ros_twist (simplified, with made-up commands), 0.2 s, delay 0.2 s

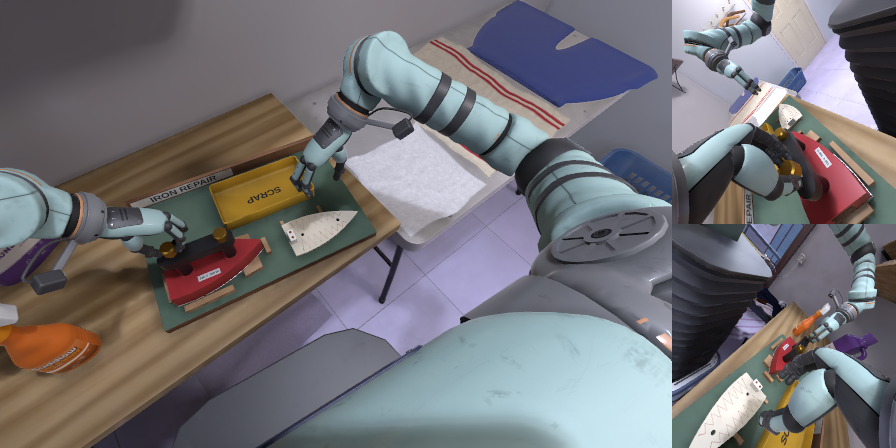R 395 -196 178, 0 -1 -100, -7 100 -1, 46, tips 13 11 105, 18 69 105, 4 70 105. L 412 77 149, 0 0 -100, -4 100 0, 16, tips 12 -25 104, 19 -53 105, 4 -54 105. Base. Camera 88 -35 620, 43 -27 -86, -49 -87 3

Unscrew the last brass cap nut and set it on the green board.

right_twist: {linear: {x: 0.004, y: 0.077, z: -0.008}, angular: {x: 0.04, y: -0.01, z: 0.00}}
right_gripper: {position: 0.044}
right_thumb: {thumb_x: 0.000, thumb_y: -0.055, thumb_z: 0.005}
right_index: {index_x: 0.000, index_y: 0.032, index_z: 0.000}
right_middle: {middle_x: 0.000, middle_y: 0.011, middle_z: 0.000}
left_twist: {linear: {x: -0.027, y: 0.073, z: 0.022}, angular: {x: 0.00, y: 0.00, z: 0.45}}
left_gripper: {position: 0.001}
left_thumb: {thumb_x: 0.000, thumb_y: 0.000, thumb_z: 0.000}
left_index: {index_x: 0.000, index_y: 0.000, index_z: 0.000}
left_middle: {middle_x: 0.000, middle_y: 0.000, middle_z: 0.000}
cmd_vel: {linear: {x: 0.000, y: 0.000}, angular: {z: 0.00}}
